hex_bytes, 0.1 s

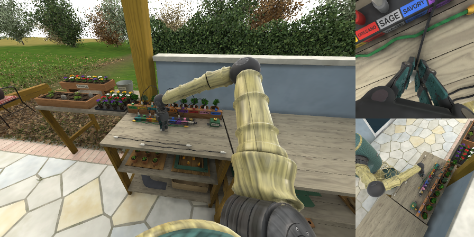R -106 577 705, 2 100 5, 67 2 -74, 12. Base. Head -36 35. Camera 615, 0 57 82, 100 0 0

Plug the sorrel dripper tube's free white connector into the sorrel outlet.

8348127B084A8D27C1FF0800800800800800
